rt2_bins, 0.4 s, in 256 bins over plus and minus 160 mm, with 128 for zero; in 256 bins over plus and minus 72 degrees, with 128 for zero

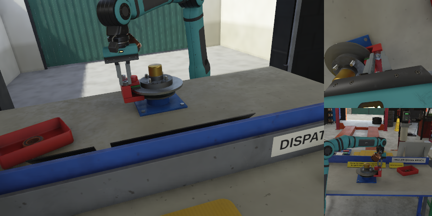R 403 -563 124, 0 0 -100, -27 -96 0, 18. Camera 1168 -785 371, -82 38 -42, 45 89 -8

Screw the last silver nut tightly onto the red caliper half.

0 128 128 128 128 128 100 255
